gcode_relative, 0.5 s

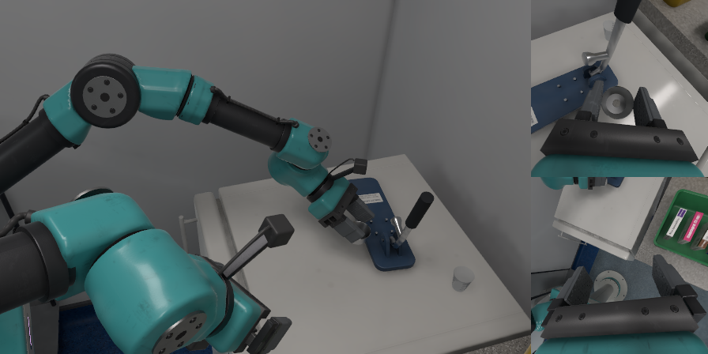R 481 -265 370, 52 32 -79, 42 -90 -9, 94. L 826 -18 108, 51 -66 -55, -79 -62 1, 48. Camera 369 -583 871, 30 68 -67, 92 -40 1

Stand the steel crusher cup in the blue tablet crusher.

T1 G91 G1 X0.0 Y0.1 Z0.0
T2 G91 G1 X51.1 Y80.1 Z-1.3 A-0.1 B-0.1 C-2.1 S45.0
